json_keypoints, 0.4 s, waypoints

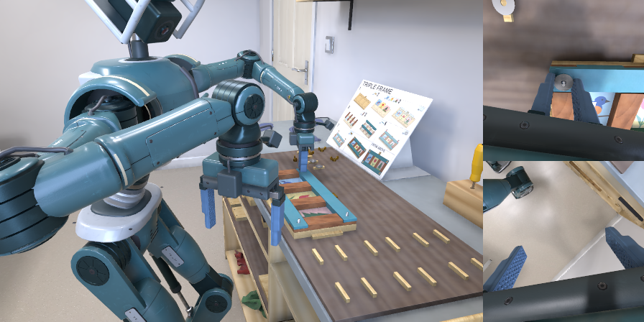R 300 -331 194, 0 0 -100, 94 -34 0, 110. L 426 273 60, 0 0 -100, 12 -99 0, 25. Base. Camera 368 -844 515, -12 92 -36, 99 12 -2
{"right": {"points": [299.6, -331.2, 314.1, 238.5, -308.2, 194.3, 360.6, -352.9, 194.0]}, "left": {"points": [425.8, 272.6, 180.4, 428.2, 250.7, 60.4, 422.9, 295.0, 60.5]}, "base": [0.0, 0.0, 0.000]}

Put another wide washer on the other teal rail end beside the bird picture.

{"left": {"points": [425.6, 272.7, 179.2, 428.7, 245.8, 59.2, 422.2, 300.1, 59.3]}}
